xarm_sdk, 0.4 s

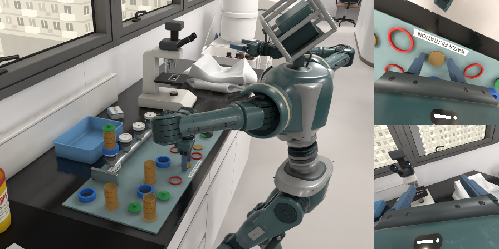R 492 -427 1195, 100 1 -1, 1 -100 1, 110. L 330 225 875, 0 -2 -100, -39 92 -1, 57. Base. Camera -373 1225 1662, 51 -73 -45, -81 -59 3
right.set_servo_cartesian([492.2, -427.4, 1195.1, 138.2, -89.4, 42.2])
right.set_gripper_position(850)
left.set_servo_cartesian([330.2, 225.2, 874.5, -179.2, -0.5, -156.9])
left.set_gripper_position(437)
base.move(0.0, 0.0, 0.0)

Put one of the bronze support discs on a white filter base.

right.set_servo_cartesian([492.3, -427.4, 1195.0, 137.8, -89.4, 42.6])
left.set_servo_cartesian([330.4, 225.2, 875.1, -179.2, -0.5, -156.9])
left.set_gripper_position(282)
